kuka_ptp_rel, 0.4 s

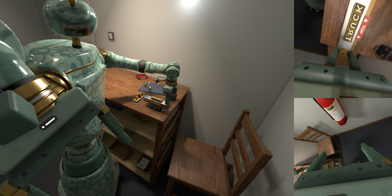R joints -25 75 90 132 150 -139 -68, 327 -454 327, 58 -4 -81, -44 -85 -27, 110. L joints 81 31 -67 92 -152 129 164, 533 163 89, 0 0 -100, 42 91 0, 33. Torso joints 281. Base. Camera 390 -574 532, 1 86 -50, 100 3 6

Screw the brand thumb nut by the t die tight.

L: PTP_REL {A1 0.64, A2 0.12, A3 -0.93, A4 -0.09, A5 1.20, A6 -0.93, A7 -3.55}
